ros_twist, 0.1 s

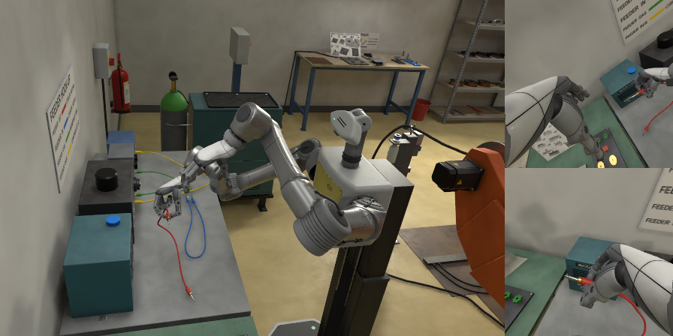R 684 -30 1169, 5 50 -86, 100 -6 2, 2, tips 18 37 122, 19 62 124, 7 49 68, -11 46 60. L 579 143 1406, 0 0 -100, -100 0 0, 104, tips 9 10 133, 25 -112 135, 6 -113 135, -11 -113 131. Base. Camera 740 1125 2019, -25 -84 -48, -97 23 9

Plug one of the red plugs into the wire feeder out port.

right_twist: {linear: {x: -0.014, y: -0.130, z: 0.062}, angular: {x: -0.15, y: 0.01, z: -0.67}}
right_gripper: {position: 0.000}
right_thumb: {thumb_x: 0.000, thumb_y: 0.000, thumb_z: 0.000}
right_index: {index_x: 0.000, index_y: 0.000, index_z: 0.000}
right_middle: {middle_x: 0.000, middle_y: 0.000, middle_z: 0.000}
right_ring: {ring_x: 0.000, ring_y: 0.000, ring_z: 0.000}
left_twist: {linear: {x: 0.000, y: 0.000, z: 0.000}, angular: {x: 0.00, y: 0.00, z: 0.00}}
left_gripper: {position: 0.104}
left_thumb: {thumb_x: 0.000, thumb_y: 0.000, thumb_z: 0.000}
left_index: {index_x: 0.000, index_y: 0.000, index_z: 0.000}
left_middle: {middle_x: 0.000, middle_y: 0.000, middle_z: 0.000}
left_ring: {ring_x: 0.000, ring_y: 0.000, ring_z: 0.000}
cmd_vel: {linear: {x: 0.000, y: 0.000}, angular: {z: 0.00}}
